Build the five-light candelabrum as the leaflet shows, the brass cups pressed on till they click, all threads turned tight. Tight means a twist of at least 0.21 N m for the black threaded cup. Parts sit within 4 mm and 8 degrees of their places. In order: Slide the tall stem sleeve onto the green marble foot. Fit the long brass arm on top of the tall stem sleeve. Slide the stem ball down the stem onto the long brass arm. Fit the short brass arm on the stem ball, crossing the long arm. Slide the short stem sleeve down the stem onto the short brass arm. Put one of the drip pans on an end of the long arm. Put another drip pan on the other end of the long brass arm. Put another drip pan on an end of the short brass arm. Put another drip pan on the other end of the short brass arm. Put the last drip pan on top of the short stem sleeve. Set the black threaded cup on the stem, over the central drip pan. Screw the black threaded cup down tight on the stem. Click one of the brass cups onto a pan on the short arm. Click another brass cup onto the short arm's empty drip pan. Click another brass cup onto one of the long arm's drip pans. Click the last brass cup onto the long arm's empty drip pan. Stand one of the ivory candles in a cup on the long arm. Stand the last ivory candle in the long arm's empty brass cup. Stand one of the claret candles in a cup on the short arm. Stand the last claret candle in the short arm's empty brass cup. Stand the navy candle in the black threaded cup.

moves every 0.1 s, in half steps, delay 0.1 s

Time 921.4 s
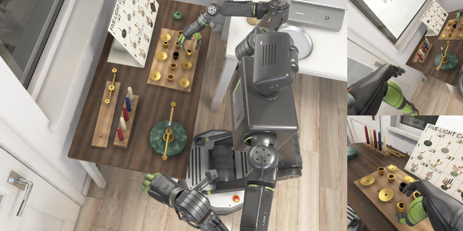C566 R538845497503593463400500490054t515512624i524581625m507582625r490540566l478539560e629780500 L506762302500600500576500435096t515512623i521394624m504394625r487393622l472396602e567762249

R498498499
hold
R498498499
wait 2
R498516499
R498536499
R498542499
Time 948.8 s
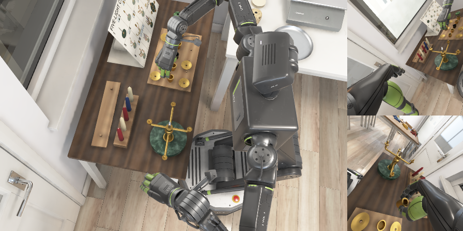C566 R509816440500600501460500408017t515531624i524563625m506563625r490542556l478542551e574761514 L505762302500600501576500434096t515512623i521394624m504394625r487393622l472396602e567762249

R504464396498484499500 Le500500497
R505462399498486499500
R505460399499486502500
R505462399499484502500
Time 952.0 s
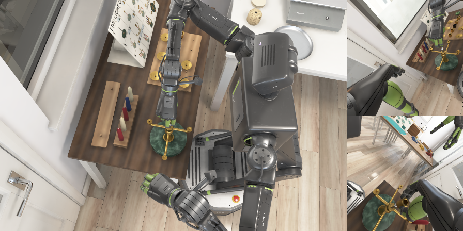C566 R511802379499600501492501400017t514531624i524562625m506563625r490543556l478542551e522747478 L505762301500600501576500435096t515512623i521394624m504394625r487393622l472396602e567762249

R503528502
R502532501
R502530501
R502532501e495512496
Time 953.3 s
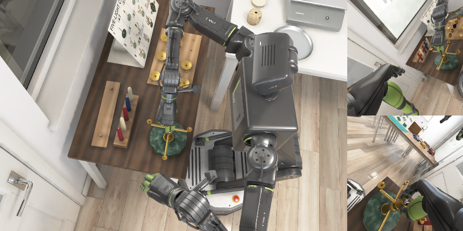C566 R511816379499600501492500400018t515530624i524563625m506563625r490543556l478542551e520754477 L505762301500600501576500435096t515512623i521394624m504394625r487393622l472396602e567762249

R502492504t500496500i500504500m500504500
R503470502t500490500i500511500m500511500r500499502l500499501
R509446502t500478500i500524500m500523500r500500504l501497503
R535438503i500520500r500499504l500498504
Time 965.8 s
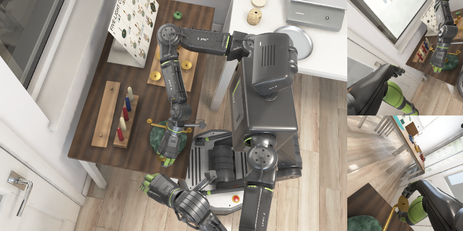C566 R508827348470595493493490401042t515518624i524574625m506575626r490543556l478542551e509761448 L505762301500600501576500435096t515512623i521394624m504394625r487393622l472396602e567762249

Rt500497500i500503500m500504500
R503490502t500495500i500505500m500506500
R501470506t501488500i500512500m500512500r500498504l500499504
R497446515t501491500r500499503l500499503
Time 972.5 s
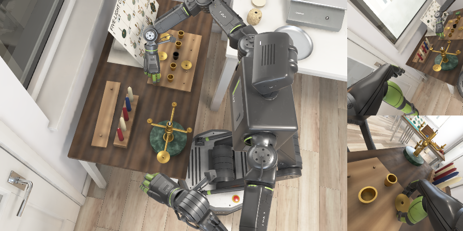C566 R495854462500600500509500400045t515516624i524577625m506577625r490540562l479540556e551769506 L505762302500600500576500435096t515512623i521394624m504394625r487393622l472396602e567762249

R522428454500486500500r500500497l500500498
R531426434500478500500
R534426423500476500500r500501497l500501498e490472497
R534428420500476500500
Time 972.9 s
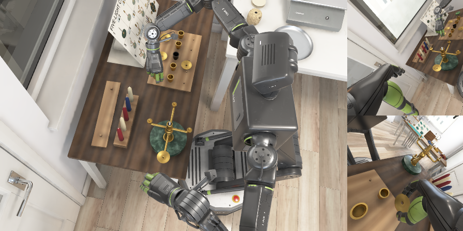C566 R499841453500600500519500402045t515516624i524577625m506576625r490540559l479540554e553765507 L505762302500600500576500435096t515512623i521394624m504394625r487393622l472396602e567762249

R536430420500476500500
R536430420498476499500r499501499l500501499
R536430420500476497500
R536438417501476498500e456472472
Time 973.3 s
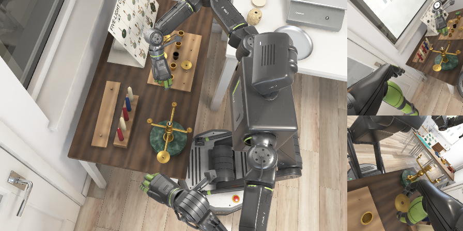C566 R506826435499600500536501407045t515516624i524577625m506576625r490541557l479541552e548760505 L505762302500600501576500435096t515512623i521394624m504394625r487393622l472396602e567762249

R540456412500476500500r500501499l500501499e449476465
R540474412498476499500e447482461
R533490425498482499500
R524498448500488500500
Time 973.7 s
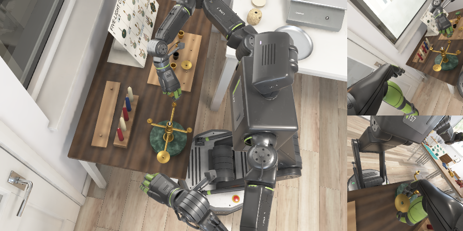C566 R514816416500600501553501415045t515516624i524577625m506576625r490542556l478542551e537755497 L505762302500600500576500435096t515512623i521394624m504394625r487393622l472396602e567761249

R512500477
R507500498497498500500
R504498505
hold
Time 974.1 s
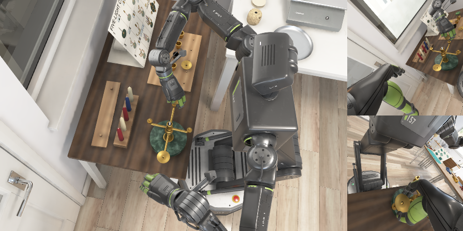C566 R517816409500600500558500418045t515516624i524577625m506576625r490542556l478542551e533755493 L505762301500600501576500435096t515512623i521394624m504394625r487393622l472396602e567761249

hold
hold
hold
hold
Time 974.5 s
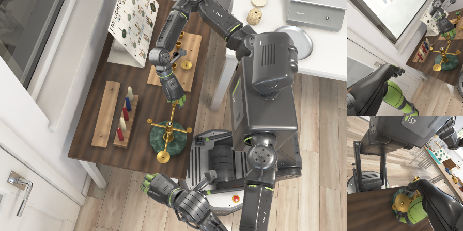C566 R517816409500600500558500418045t515516624i524577625m506576625r490542556l478542551e533755493 L505762301500600501576500435096t515512623i521394624m504394625r487393622l472396602e567761249

R502498501
R502504501
R498524503501500498500
R498538503
R499528502
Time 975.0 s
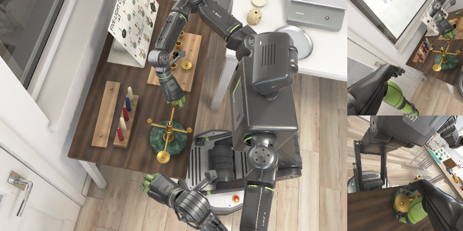C566 R517821409501600501558500418045t515516624i524577625m506576625r490542556l478542551e532757492 L505762301500600501576500435096t515512623i521394624m504394625r487393622l472396602e567761249

R499516502
R502512501
R502512501
R500514503
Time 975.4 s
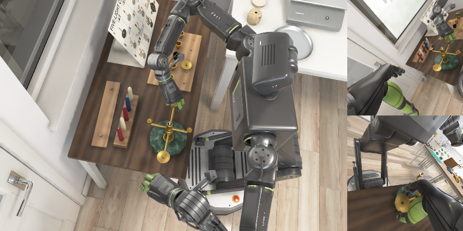C566 R517824409501600501558500418045t515516624i524577625m506576625r490542556l478542551e531759492 L505762301500600501576500435096t515512623i521394624m504394625r487393622l472396602e567761249

R500516503e496502495
R502514501
R500508500
hold
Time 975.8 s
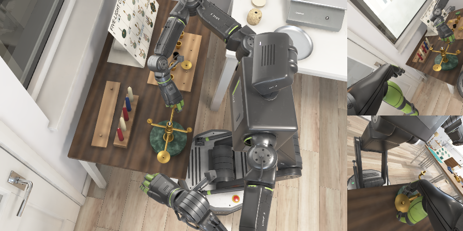C566 R516827409501600501558500418045t515516624i524577625m506576625r490542556l478542551e531760492 L505762301500600501576500435096t515512623i521394624m504394625r487393622l472396602e567762249

hold
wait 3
R502500504
hold
R503500502
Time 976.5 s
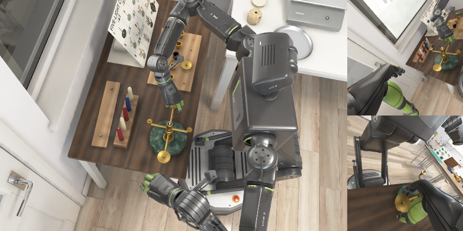C566 R516828410501600501558500418045t515516624i524577625m506576625r490542556l478542551e531760492 L505762301500600501576500435096t515512623i521394624m504394625r487393622l472396602e567762249

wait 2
Rt500514498i499492499m500493499r500501500
R502496501t500503500i500498500m500498500r500501500
Rt500498500i500502500m500501500r500499500
R502492504t500497500i500504500m500503500r500499500
R501470508t500494500i500507500m500507500r500499501l500500501
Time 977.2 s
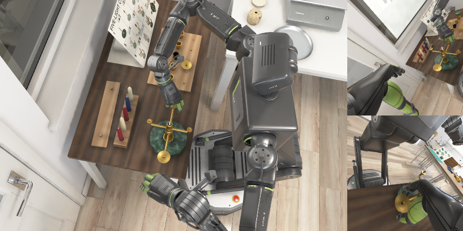C566 R516827410501600501558500418049t515514625i524578625m507578625r490542556l478542551e531760492 L505762301500600501576500435096t515512623i521394624m504394625r487393622l472396602e567762249

R500450517t500491500i500509500m500511500r500499504l500498504
R494454552500504500500t500493500m500508500r500499503l500499503
R488470591500506500500t500497500r500499506l500499504e560490549
R485486608498506499500l500500503e566496549
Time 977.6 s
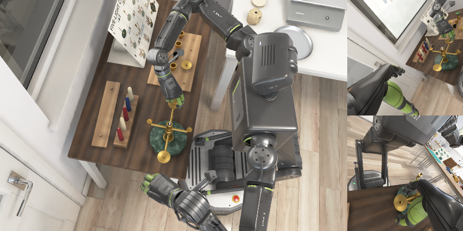C566 R515819418501600501556500417067t515506625i524587625m507588625r490540559l478541554e540757499 L505762301500600501576500435096t515512623i521394624m504394625r487393622l472396602e567762249

R485502611500506500500r500500504l501498504e564504542
R483516607500506500500r500500502e557512534
R483526604502506501500r500500502l501499503e548512526
R484532603502506501500r500500502e540512520
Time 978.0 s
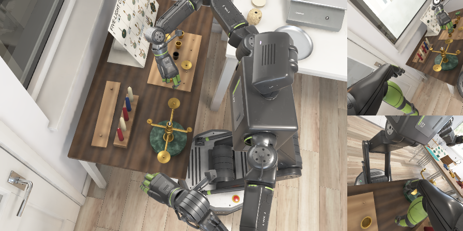C566 R512820439501600500553499415067t515506625i524588625m507588625r490540564l478539558e550758506 L505762302500600501576500435096t515512623i521394624m504394625r487393622l472396602e567761249

R486534604502506501500e534512515
R486534604500506500500e526510512
R485538601500506500500
R486546597502506501500
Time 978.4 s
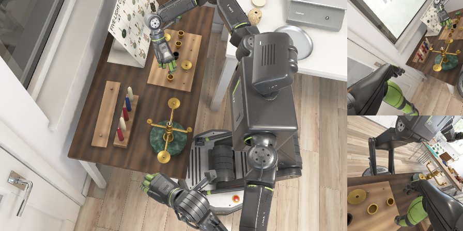C566 R507828464500600499548499412067t515506625i524588625m507588625r490540566l479539560e559761510 L505762302500600501576500435096t515512623i521394624m504394625r487393622l472396602e567762249

R486552594502506501500
R486558589502506501500
R487562582502506501500
R490556557
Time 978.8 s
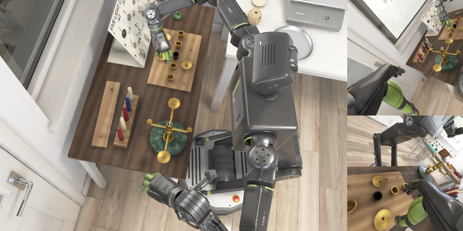C566 R504841485500600500544500410067t515506625i524588625m507588625r490540566l479539560e557766509 L505762302500600500576500435096t515512623i521394624m504394625r487393622l472396602e567762249

R496544532e477514491
R499524514e485502494
Re494498498
hold
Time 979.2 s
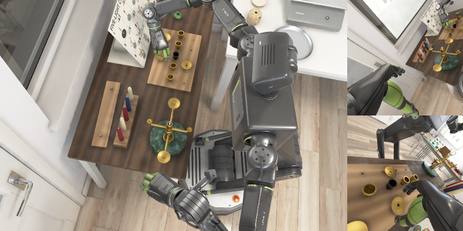C566 R503849492500600500543500410067t515506625i524588625m507588625r490540566l479539560e554767508 L505762302500600500576500435096t515512623i521394624m504394625r487393622l472396602e567762249

hold
hold
hold
R501498498
R501496496
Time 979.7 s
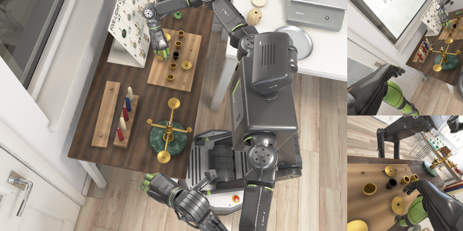C566 R503849491500600500543500410067t515506625i524588625m507588625r490540566l479539560e554767508 L505762302500600500576500435096t515512623i521394624m504394625r487393622l472396602e567762249

hold
hold
R502498501
hold
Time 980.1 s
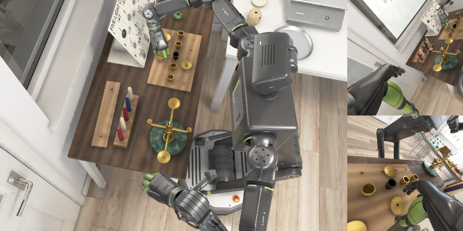C566 R503849491500600500543500410067t515506625i524588625m507588625r490540566l479539560e554767508 L505762302500600500576500435096t515512623i521394624m504394625r487393622l472396602e567762249

R503506500
R501522498
R500530500
R500530500
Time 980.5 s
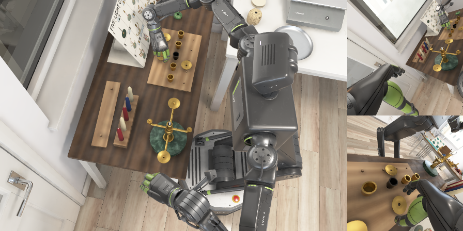C566 R503852491500600500543500410067t515506625i524588625m507588625r490540566l479539560e553768507 L505762302500600500576500435096t515512623i521394624m504394625r487393622l472396602e567762249

R501522498500502500500
R503510500
hold
hold
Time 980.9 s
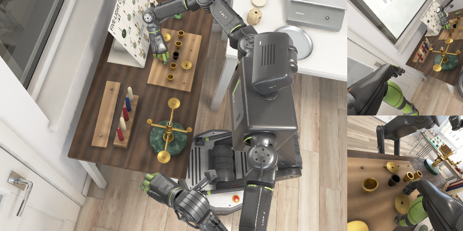C566 R503856491500600500542500409067t515506625i524588625m507588625r490540566l479539560e552770506 L505762302500600500576500435096t515512623i521394624m504394625r487393622l472396602e567762249

hold
Rt500511500i500488500m500488500
hold
Rt500510500i499488500m500488500
Rt500509500i499495500
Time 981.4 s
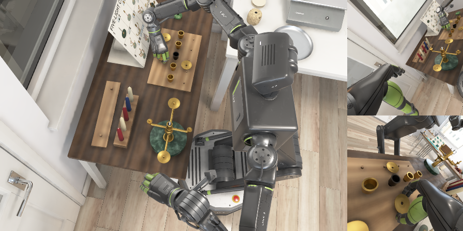C566 R503856491500600500542500409049t515513625i524578626m507577625r490540566l479539560e552770506 L505762302500600500576500435096t515512623i521394624m504394625r487393622l472396602e567762249

Rt500498500i500499500m499500500
Rt501506499i499496499m500497499r500500499l500500499
Rt501514498i499492499m500493498r500500497l500500497
Rt502520497i499490499m500491498l501500497
R501486498r500500497
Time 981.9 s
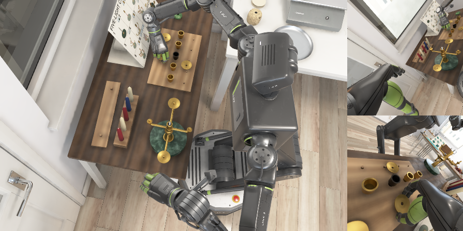C566 R503856491500600500542500409047t515514624i524576625m506576625r490540564l479539558e552770506 L505762302500600500576500435096t515512623i521394624m504394625r487393622l472396602e567762249

R502464497t501521496i499487498m500489498r500500497l501501497
R499446477500502500500r500500497
R496440445500508500500r500500497l500500498
R491440421500512500500r500500497l500500498
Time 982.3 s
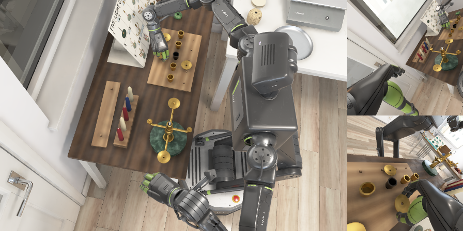C566 R502848487500600500541500409045t515514624i524575626m506575625r490540561l479540555e555767508 L505762302500600500576500435096t515512623i521394624m504394625r487393622l472396602e567762249

R491444411500512500500e505476504
R491446411500512500500
R491448411500514500500r500501498l500501498
R492452410499514502500
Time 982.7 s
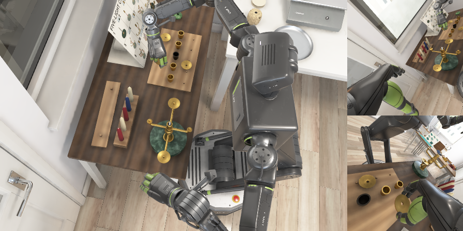C566 R500836468500600501532501405045t515514624i524575626m506575625r491540558l479540553e555763508 L505762302500600500576500435096t515512623i521394624m504394625r487393622l472396602e567762249

R493454408499514502500
R493456408498512499500r499501499l500501499e474486491
R492456407498512499500e472480484
R492456407499514502500e464482481
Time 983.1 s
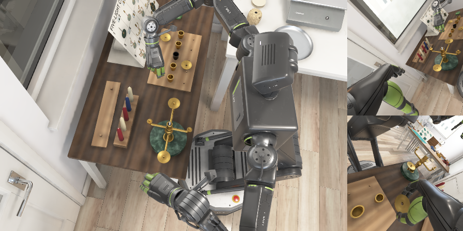C566 R498827448500600501523501403045t515514624i524575626m506575625r490541556l478541551e550759506 L505762302500600500576500435096t515512623i521394624m504394625r487393622l472396602e567762249

R492458407499514502500r500502500e464482478
R490458408499514502500e459480475
R492460410500512500500e455478470 Le497504498
R492456407498512499500e451472462
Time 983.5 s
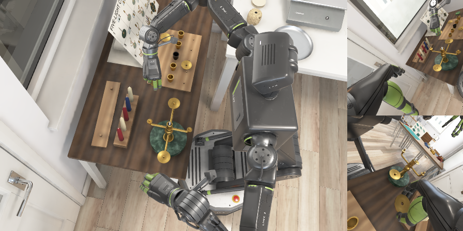C566 R495818427500600501513501401045t515514624i524575626m506575625r490543556l478542551e541755500 L505762302500600501576500435096t515512623i521394624m504394625r487393622l472396602e568761249

R492460407498514499500e454474461
R492458407499514502500e455470457
R492462407499512502500e452468447
R492464407500512500500e451466439
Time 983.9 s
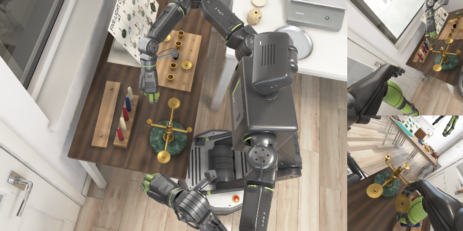C566 R493810409500600501504501400045t515514624i524575626m506575625r490543556l478542551e533750493 L505762302500600501576500435096t515512623i521394624m504394625r487393622l472396602e567762249

R492464407500514500500e455466437
R493468415499512502500e462470440
R495474432499510502500e472474447
R496482458e483480465
